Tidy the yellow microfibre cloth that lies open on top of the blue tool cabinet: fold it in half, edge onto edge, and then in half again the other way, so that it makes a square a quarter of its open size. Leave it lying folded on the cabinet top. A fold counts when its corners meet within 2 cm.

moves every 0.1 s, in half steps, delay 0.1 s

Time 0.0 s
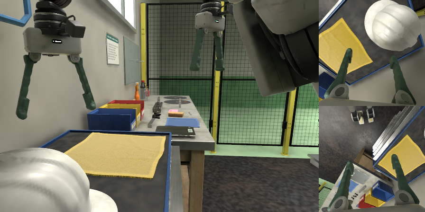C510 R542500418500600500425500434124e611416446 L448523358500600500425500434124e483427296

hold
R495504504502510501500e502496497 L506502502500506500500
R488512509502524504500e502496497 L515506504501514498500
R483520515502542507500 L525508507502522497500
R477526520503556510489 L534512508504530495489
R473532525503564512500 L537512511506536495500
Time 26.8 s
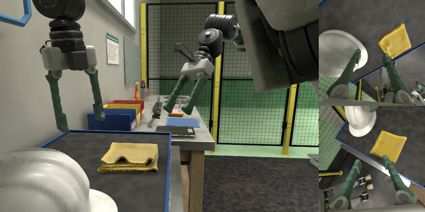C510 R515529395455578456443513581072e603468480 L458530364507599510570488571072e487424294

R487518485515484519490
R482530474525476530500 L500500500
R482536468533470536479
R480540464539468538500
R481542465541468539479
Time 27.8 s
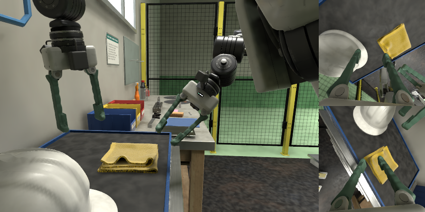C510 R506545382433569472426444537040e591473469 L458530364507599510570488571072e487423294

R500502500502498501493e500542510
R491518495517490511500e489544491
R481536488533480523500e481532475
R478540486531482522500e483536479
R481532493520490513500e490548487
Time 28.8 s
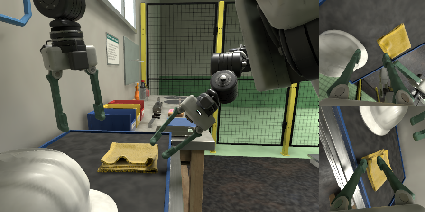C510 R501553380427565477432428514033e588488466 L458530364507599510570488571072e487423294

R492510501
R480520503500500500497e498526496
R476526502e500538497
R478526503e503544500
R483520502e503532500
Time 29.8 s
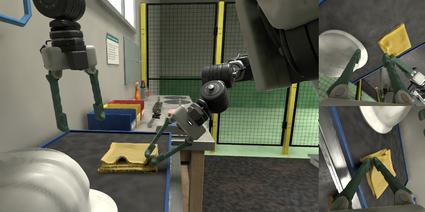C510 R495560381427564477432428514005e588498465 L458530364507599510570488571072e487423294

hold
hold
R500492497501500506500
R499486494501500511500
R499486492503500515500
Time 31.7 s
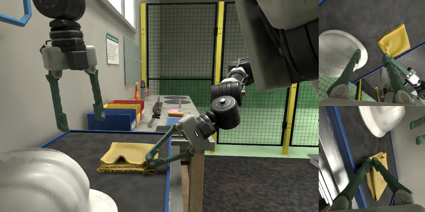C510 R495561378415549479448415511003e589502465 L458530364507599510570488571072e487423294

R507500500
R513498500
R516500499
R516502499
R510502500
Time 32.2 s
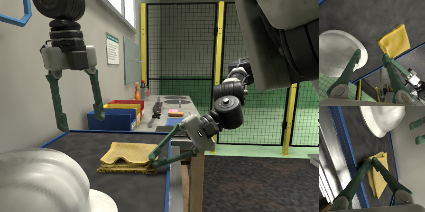C510 R498561378415549479448415511003e590502466 L458530364507599510570488571072e487423294

hold
hold
R497496500500502500510
R497492500500502500514
R500492500
R504494501500500500511
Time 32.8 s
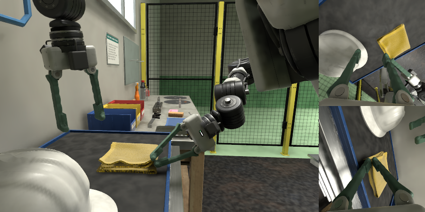C510 R498560378415549480448415512012e589502466 L458530364507599510570488571072e487423294

R514496501
R522492501
R535476504501500498500
R542458507499498494524
R546444513497498490500e507452518
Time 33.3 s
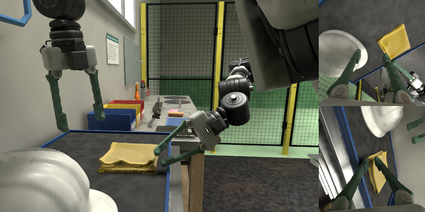C510 R504556378416550480447416511021e592500470 L458530364507599510570488571072e487423294

R545434520497500485538e501430511
R545428527497500480500e505414514
R540428533497502478513
R532442530497502480500
R523458523498502486500
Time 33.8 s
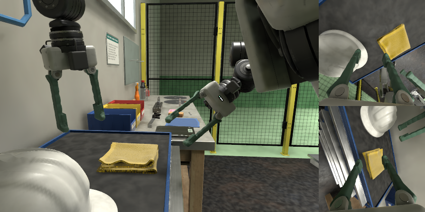C510 R516538385424561477436425514066e594479474 L458530364507599510570488571072e487424294

R512476514
hold
hold
R500500500
hold
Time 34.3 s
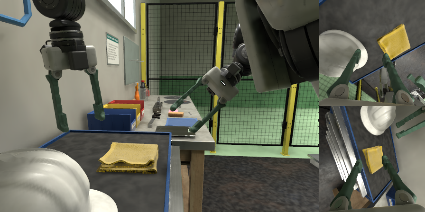C510 R518534387427564478432428515066e596475475 L458530364507599510570488571072e487424294

hold
hold
hold
hold
hold
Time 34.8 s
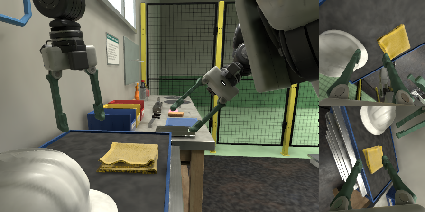C510 R518534387427564478432428515066e596475475 L458530364507599510570488571072e487424294

hold
hold
hold
hold
hold
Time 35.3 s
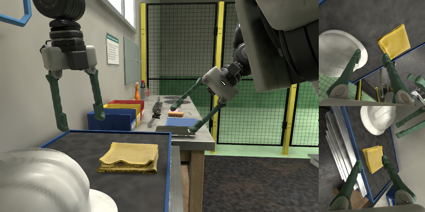C510 R518534387427564478432428515066e596475475 L458530364507599510570488571072e487424294

done
